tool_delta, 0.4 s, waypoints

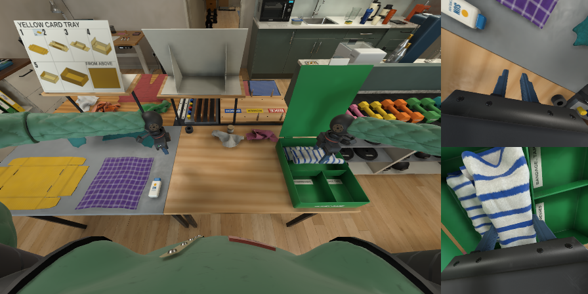R 515 644 438, -1 100 -9, -1 -9 -100, 68. L -296 641 476, 0 100 0, -25 0 97, 26. Base. Head 0 52. Camera 764, 0 79 61, 100 0 0

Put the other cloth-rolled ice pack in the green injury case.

R502500502500500500496 L500500500500500500500 B500500500 E500499
